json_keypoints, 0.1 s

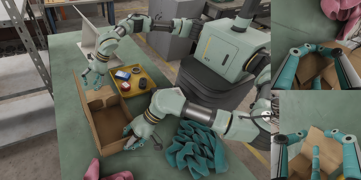R 704 -232 904, 47 1 -88, -86 23 -45, 46, tips 0 -31 147, 27 15 147, -27 16 147. L 693 144 888, 61 -1 -80, 69 51 52, 3, tips 0 5 146, 6 -3 145, -14 -8 145. Base. Camera 809 388 1460, -36 -61 -71, -87 49 3
{"right": {"points": [647.3, -232.8, 1010.5, 732.0, -239.6, 919.5, 675.3, -224.2, 889.5], "thumb": [0.0, -31.0, 146.7], "index": [26.6, 15.4, 146.6], "middle": [-26.9, 15.7, 146.7]}, "left": {"points": [620.6, 145.4, 983.3, 701.0, 150.2, 893.6, 685.4, 138.6, 881.9], "thumb": [0.0, 5.3, 145.6], "index": [5.5, -2.8, 145.2], "middle": [-14.3, -8.1, 145.0]}, "base": [0.0, 0.0, 0.000]}

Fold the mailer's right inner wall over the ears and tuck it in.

{"right": {"points": [647.0, -232.9, 1010.8, 731.8, -239.7, 919.9, 675.0, -224.2, 889.8], "thumb": [0.0, -31.1, 146.7], "index": [26.4, 15.9, 146.3], "middle": [-27.3, 15.7, 146.6]}, "left": {"points": [623.5, 143.1, 982.8, 708.9, 154.3, 897.1, 683.0, 133.9, 877.2], "thumb": [0.0, -15.7, 131.5], "index": [-19.1, 11.1, 124.0], "middle": [12.1, 6.6, 127.1]}}
